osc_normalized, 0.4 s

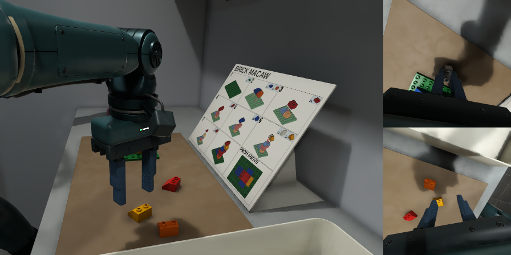R 387 -267 99, 0 -1 -100, -85 -52 0, 44. L 416 152 33, 1 1 -100, 95 30 1, 15. Base. Camera 349 -644 327, 30 90 -31, 95 -30 6

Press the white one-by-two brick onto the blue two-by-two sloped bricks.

[0.103, 0.236, -0.133, 0.000, 0.001, 0.014, 0.21, 0.004, -0.063, 0.302, 0.000, -0.001, -0.110, 1.00, 0.000, 0.000, 0.000]
